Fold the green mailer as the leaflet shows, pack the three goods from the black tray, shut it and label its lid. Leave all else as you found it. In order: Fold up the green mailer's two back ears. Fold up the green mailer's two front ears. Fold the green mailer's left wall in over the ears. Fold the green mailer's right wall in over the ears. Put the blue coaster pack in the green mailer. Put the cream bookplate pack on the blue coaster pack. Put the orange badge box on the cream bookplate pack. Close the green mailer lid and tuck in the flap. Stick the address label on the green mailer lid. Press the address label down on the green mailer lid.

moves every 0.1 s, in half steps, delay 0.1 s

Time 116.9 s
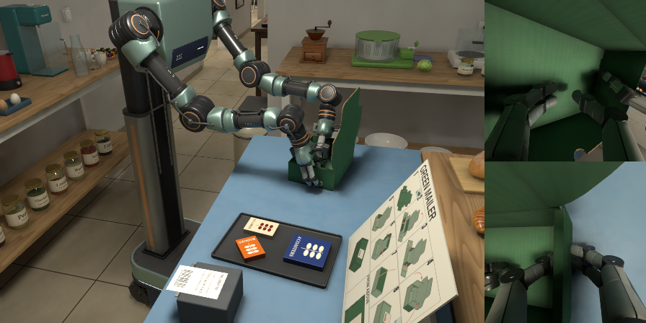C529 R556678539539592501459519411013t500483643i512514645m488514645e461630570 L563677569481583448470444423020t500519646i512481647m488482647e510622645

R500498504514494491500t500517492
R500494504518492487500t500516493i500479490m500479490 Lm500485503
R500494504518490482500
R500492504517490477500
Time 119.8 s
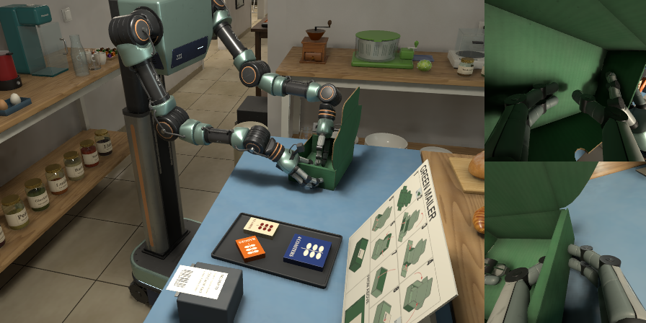C529 R556677539582556489474519405006t500488643i512511646m488511644e437643580 L563678569481583448470444422020t500519646i512482647m488482647e510622646

Rt500504498i500493497m500494498
Ri500494498m500495499
Rt500503499
Lm500486503
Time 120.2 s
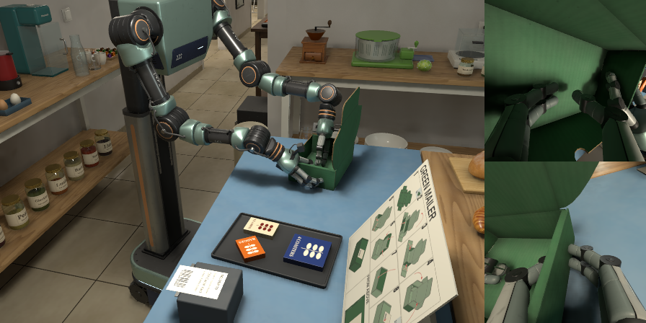C529 R556677539582556489475519405007t500487643i512512646m488511645e437643580 L563678569481583448470444422020t500519646i512482647m488482647e510622646

R499508502497492492500i500495498m500495499 L496516503i500489502
R501498503501492498500t500501499i500498499m500498499 L497500501
R502486501504494505500t500499500i500501500m500501500 L499476502502498501500
R503476499510498516500t500498500i500502500m500502500 L501442503500498500500
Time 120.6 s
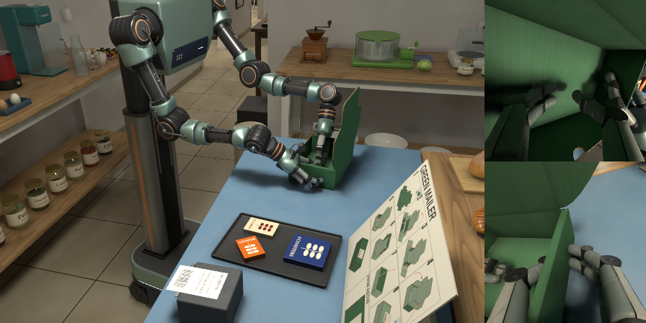C529 R556677539580559491475519405008t500486643i512512646m488512645e438643579 L563677569480583448471445422024t500519646i512478648m488478648e510622645

R500466500512500529500t500497500i500504500m500504500 L496412503i500501500m500496500
R499452502517500536500t500496500i500505500m500504500 L495396502i500508498m500509498
R499438497523498537500t500493501i500508501m500507501 L499394506496500498500t500506500i500503498m500506497
R501426494530496538500t500495502 L522394523487502482500t500515500i500493498m500496498
